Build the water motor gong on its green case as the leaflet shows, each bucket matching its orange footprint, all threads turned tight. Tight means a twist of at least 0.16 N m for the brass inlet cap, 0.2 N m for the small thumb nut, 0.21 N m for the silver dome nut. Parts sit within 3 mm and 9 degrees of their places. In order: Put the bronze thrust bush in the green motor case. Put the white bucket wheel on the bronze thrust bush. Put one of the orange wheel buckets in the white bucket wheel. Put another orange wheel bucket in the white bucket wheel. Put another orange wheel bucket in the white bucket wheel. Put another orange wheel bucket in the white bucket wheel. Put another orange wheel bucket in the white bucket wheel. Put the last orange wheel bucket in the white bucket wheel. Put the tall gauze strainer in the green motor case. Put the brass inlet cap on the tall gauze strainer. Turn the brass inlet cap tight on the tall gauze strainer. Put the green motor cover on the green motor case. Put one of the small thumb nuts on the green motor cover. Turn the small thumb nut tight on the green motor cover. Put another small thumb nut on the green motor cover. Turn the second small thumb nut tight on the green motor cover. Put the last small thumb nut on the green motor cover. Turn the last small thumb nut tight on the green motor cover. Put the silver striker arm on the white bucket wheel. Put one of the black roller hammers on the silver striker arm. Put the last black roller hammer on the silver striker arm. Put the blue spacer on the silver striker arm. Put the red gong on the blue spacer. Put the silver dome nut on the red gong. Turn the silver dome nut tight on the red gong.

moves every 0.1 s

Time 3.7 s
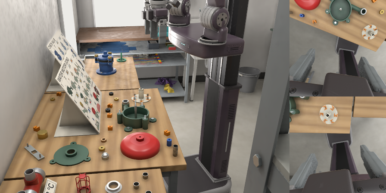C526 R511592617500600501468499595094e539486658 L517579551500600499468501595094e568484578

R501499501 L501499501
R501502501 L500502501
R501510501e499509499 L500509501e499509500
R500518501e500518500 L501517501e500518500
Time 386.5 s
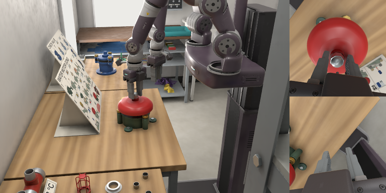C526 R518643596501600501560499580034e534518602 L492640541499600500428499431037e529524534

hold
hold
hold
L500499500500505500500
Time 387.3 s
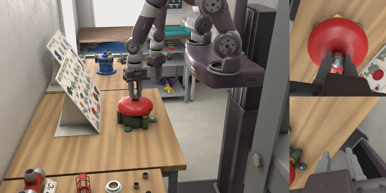C526 R518643595501600501560499580034e534518602 L492640541499600500406499465026e529524534

L501499500500559500500
L501499500500559500500
L501499500500559500500
L501499500500560500500
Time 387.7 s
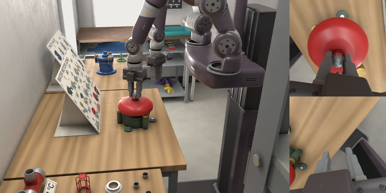C526 R518643596501600501560499580034e534518602 L492640541499600500413500550026e529524534

L502499500500560500500
L502499500500560500500
L502499500500560500500
L502500500500560500500
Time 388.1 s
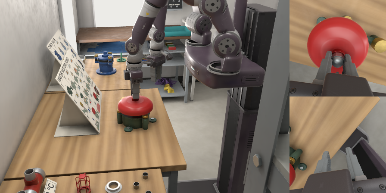C526 R518643596501600501560499580034e534518602 L492640541499600500485500599026e529524534

L502500500500559500500
L502500499500559500500
L502500499500561500500
L502500499500560500500
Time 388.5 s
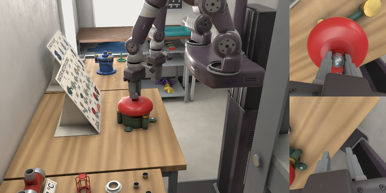C526 R518643596501600501560499580034e534518602 L492640541499600500568501574026e529524534

L502500499500559500500
L502500499500559500500
L501500499500560500500
L501500498500559500500
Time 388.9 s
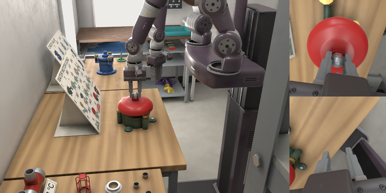C526 R518643596501600501560499580034e534518602 L492640542499600500600501494026e529524534

L501500498500559500500
L501500498500560500500
L501500499500560500500
L501500499500560500500
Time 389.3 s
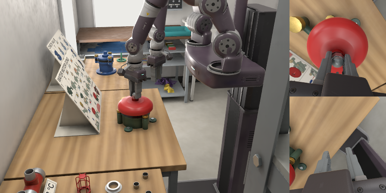C526 R518643596501600501560499580034e534518602 L492640541499600500559500419026e529524534

L500500499500560500500
L500500499500547500500
L500500499500523501500
hold
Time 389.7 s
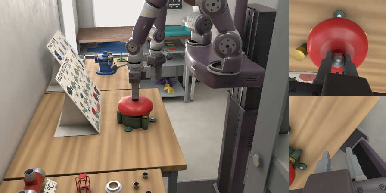C526 R518643596501600501560499580034e534518602 L492640541499600500498500400026e529524534

hold
L500500499500500500511
hold
L500499500500499501500
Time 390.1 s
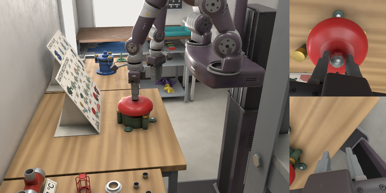C526 R518643596501600501560499580034e534518602 L492640541500600500497500400037e529525534

L501499500
L502499500500496500500
L502499500500476500500
L501499500500454500500
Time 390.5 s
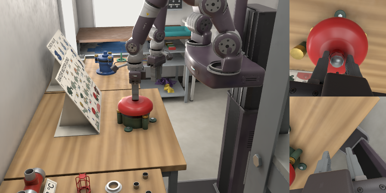C526 R518643596501600501560499580034e534518602 L492640541499600500512500401037e529524534

L500499500500443500500
L500499500500441500500
L501499500500441501500
L502499500500442501500
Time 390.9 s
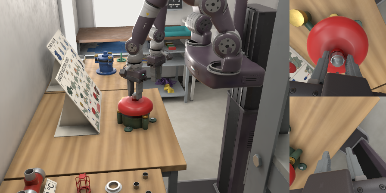C526 R518643596501600501560499580034e534518602 L492640541499600500583501444037e529524534

L502499500500441500500
L501500500500442500500
L500500500500441500500
L501499500501442500500
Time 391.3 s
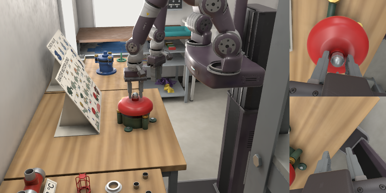C526 R518643596501600501560499580034e534518602 L492640541499600499596501528037e529524535

L501499500501442500500
L501499500500441500500
L501499500500442500500
L501499501500442500500
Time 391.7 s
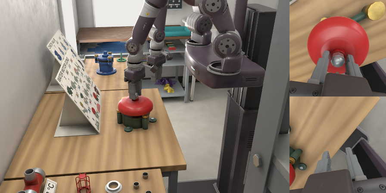C526 R518643596501600501560499580034e534518602 L492640541499600499541501591037e529524534

L501500500500441500500
L501500500500441500500
L501499500501441501500
L501499500501446501500
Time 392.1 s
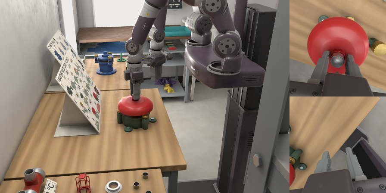C526 R518643596501600501560499580034e534518602 L492640541499600499456500590037e529524535

L501499500500466500500
L501499500500488500500
L501499500500498500500
hold
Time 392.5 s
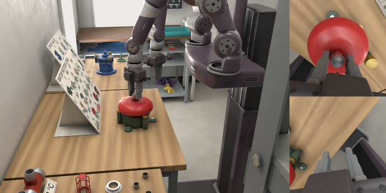C526 R518643596501600501560499580034e534518602 L492640541499600499431500572037e529524534

hold
L501499500500500500463
hold
hold
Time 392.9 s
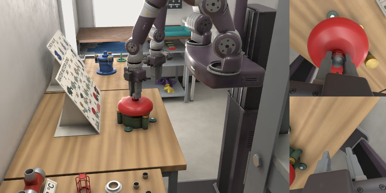C526 R518643596501600501560499580034e534518602 L492640541499600499431500572026e529524534

hold
L501500500500502500500
L501500500500509500500
L501500500500519500500
L501500500500536500500
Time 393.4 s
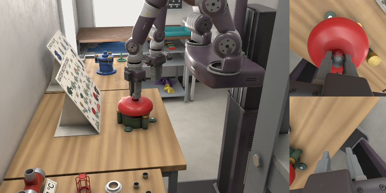C526 R518643596501600501560499580034e534518602 L492640541499600499442500581026e529524534

L501500500500551500500
L501500500500556500500
L501500500500558500500
L501500500500559500500
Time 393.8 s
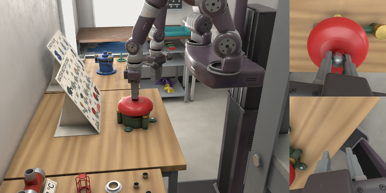C526 R518643596501600501560499580034e534518602 L492640541499600500517500599026e529524534

L501500500500559500500
L501500500499558500500
L501500500499558500500
L501500500499558500500
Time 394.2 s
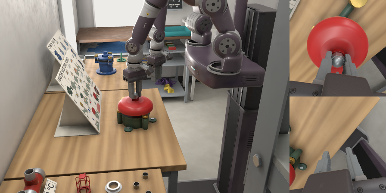C526 R518643595501600501560499580034e534518602 L492640541499600500586501551026e529525534

L501500499499559500500
L501500499499559500500
L501500499499558500500
L501500499499558500500
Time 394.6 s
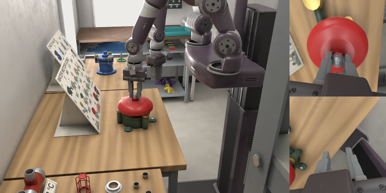C526 R518643596501600501560499580034e534518602 L492640541499600500594501467026e529525534

L501500499499557501500
L501500500500550501500
L501500500500538500500
L501500500500523500500
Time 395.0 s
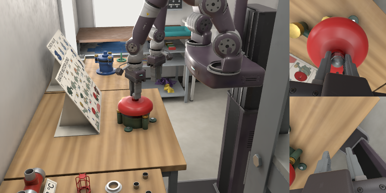C526 R518643596501600501560499580034e534518602 L492640541499600500552500414029e529524535

hold
hold
hold
L501500500500502500540
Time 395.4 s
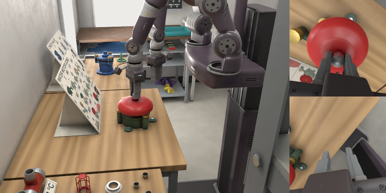C526 R518643596501600501560499580034e534518602 L492640541499600500546500411028e529524535

L501500500500501500540
L501499500500501500540
L501499500500501500526
hold
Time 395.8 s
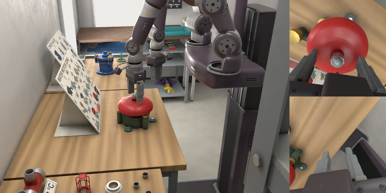C526 R518643596501600501560499580034e534518602 L492641541499600500544500410094e529525535

hold
L504494499
L510485498
L520476496
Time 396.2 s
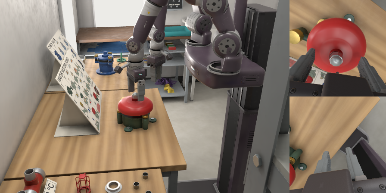C526 R518643596501600501560499580034e534518602 L494638541499600500544500410094e531522534

L531470494500499500500
L539466492
L545464491
L544468491
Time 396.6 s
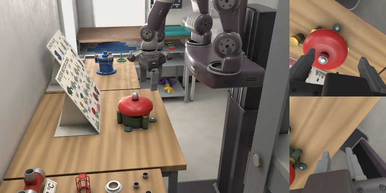C526 R518643596501600501560499580034e534518602 L509624538498600500545501411094e548509531

L539472492
L531477493
L524483495500499499500
L515490497
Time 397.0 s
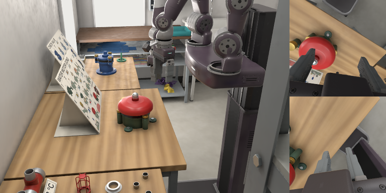C526 R518643595501600501560499580034e534518602 L523614535498600500545501411094e565502527

L507495499
hold
hold
hold
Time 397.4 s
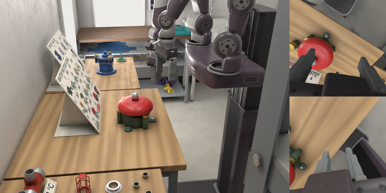C526 R518643595501600501560499580034e534518602 L524613535499600500546500411094e567502527

hold
hold
hold
hold
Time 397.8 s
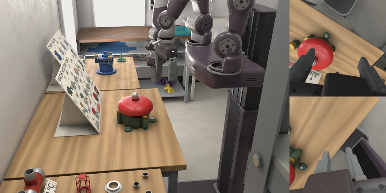C526 R518643595501600501560499580034e534518602 L524613535499600500546500411094e567502527

hold
hold
hold
hold
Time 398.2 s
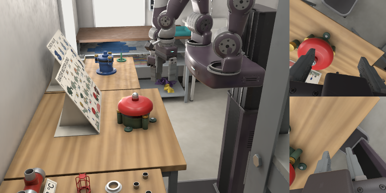C526 R518643595501600501560499580034e534518602 L524613535499600500546500411094e567502527

done
